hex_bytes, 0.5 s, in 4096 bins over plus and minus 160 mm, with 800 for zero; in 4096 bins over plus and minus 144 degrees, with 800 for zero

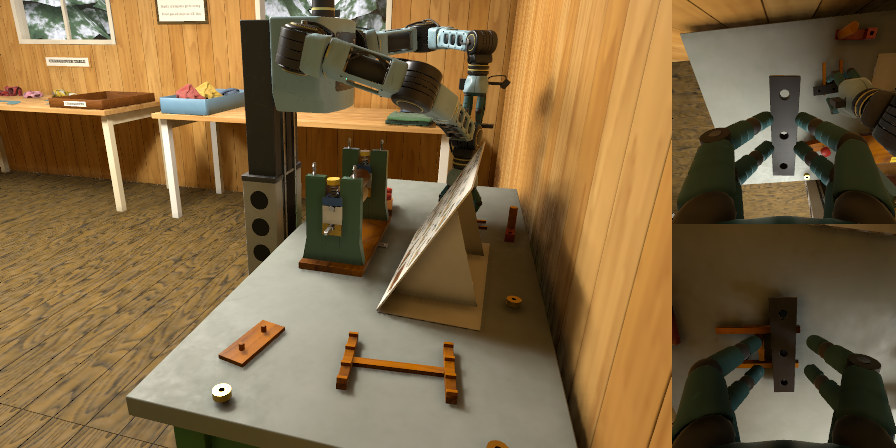R 353 448 1265, 0 100 0, -97 0 23, 46, tips 18 -31 131, 19 31 131, -19 31 131, -19 -31 131. L 407 213 1411, 0 100 0, -38 0 -93, 21, tips 18 19 130, 19 -19 130, -19 -19 130, -19 19 130. Base. Camera 481, 0 36 93, 100 -1 0

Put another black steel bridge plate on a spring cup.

806802845800800800957800800800800800800800800800800800800800800800800800800F1D800800800800800800800800800800800800800800800
